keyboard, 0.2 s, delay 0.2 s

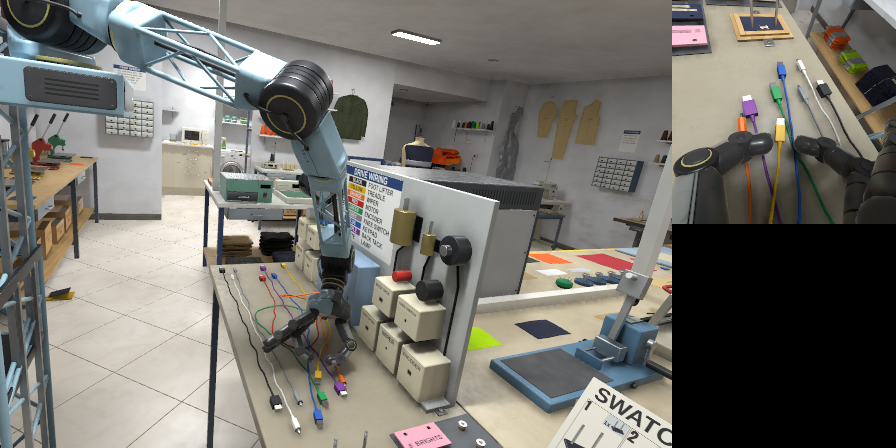R 20 530 792, -9 71 -70, -99 -15 -2, 25, tips 0 -26 158, 30 125 157, 0 23 160, -30 125 157. Base. Camera 565, 3 24 97, 99 -11 0

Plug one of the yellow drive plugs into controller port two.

> f6 x1
